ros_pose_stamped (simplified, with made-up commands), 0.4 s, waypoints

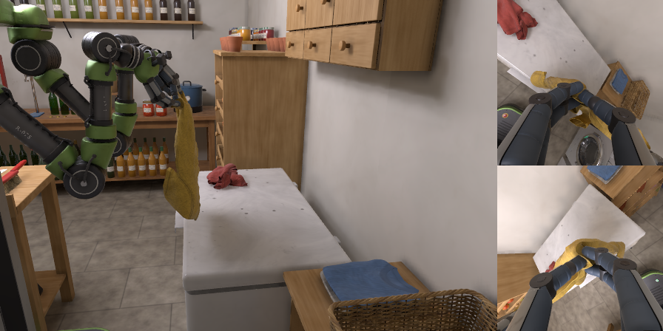R 557 -90 1327, 60 11 -79, -48 -74 -47, 0, tips 0 0 144, 12 11 148, -12 13 142. L 553 124 1327, 60 -9 -79, 50 -73 47, 0, tips 0 6 145, 12 -4 147, -12 -5 147. Base. Camera 624 -1145 1484, 13 94 -32, 99 -14 1
right_pose: {position: {x: 0.5573, y: -0.0904, z: 1.3267}, orientation: {x: -0.891, y: 0.321, z: -0.280, w: 0.160}}
right_gripper: {position: 0.0000}
right_thumb: {thumb_x: 0.0000, thumb_y: 0.0003, thumb_z: 0.1443}
right_index: {index_x: 0.0115, index_y: 0.0111, index_z: 0.1483}
right_middle: {middle_x: -0.0115, middle_y: 0.0127, middle_z: 0.1420}
left_pose: {position: {x: 0.5527, y: 0.1244, z: 1.3268}, orientation: {x: 0.885, y: 0.334, z: 0.282, w: 0.158}}
left_gripper: {position: 0.0000}
left_thumb: {thumb_x: 0.0000, thumb_y: 0.0061, thumb_z: 0.1455}
left_index: {index_x: 0.0115, index_y: -0.0042, index_z: 0.1472}
left_middle: {middle_x: -0.0115, middle_y: -0.0055, middle_z: 0.1466}
base: {forward: 0.0000, left: 0.0000, turn_left: 0.000}

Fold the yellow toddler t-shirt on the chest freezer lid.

right_pose: {position: {x: 0.5570, y: -0.0907, z: 1.3268}, orientation: {x: -0.891, y: 0.321, z: -0.279, w: 0.160}}
right_thumb: {thumb_x: 0.0000, thumb_y: 0.0258, thumb_z: 0.1263}
right_index: {index_x: 0.0115, index_y: -0.0185, index_z: 0.1338}
right_middle: {middle_x: -0.0115, middle_y: 0.0090, middle_z: 0.1401}
left_pose: {position: {x: 0.5524, y: 0.1242, z: 1.3270}, orientation: {x: 0.886, y: 0.335, z: 0.279, w: 0.158}}
left_thumb: {thumb_x: 0.0000, thumb_y: -0.0221, thumb_z: 0.1276}
left_index: {index_x: 0.0115, index_y: 0.0199, index_z: 0.1337}
left_middle: {middle_x: -0.0115, middle_y: 0.0165, middle_z: 0.1344}
base: {forward: -0.0601, left: 0.0003, turn_left: 0.000}
